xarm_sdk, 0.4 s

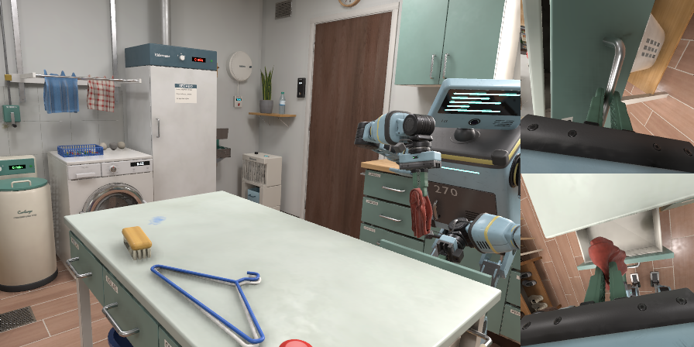R 568 67 1033, 17 23 -96, 1 -97 -23, 8. L 471 99 757, 86 2 -51, -51 -1 -86, 12. Base. Camera 1658 602 1300, -63 -75 -20, -77 64 3
right.set_servo_cartesian([568.0, 66.7, 1033.5, -166.3, -9.4, -1.8])
right.set_gripper_position(64)
left.set_servo_cartesian([470.5, 99.1, 756.6, -120.7, 0.2, -89.1])
left.set_gripper_position(90)
base.move(0.0, 0.0, 0.0)

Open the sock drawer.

right.set_servo_cartesian([581.2, 114.1, 1011.2, -163.1, -11.8, -2.9])
right.set_gripper_position(67)
left.set_servo_cartesian([462.5, 99.3, 759.6, -121.0, 0.5, -89.5])
left.set_gripper_position(1)
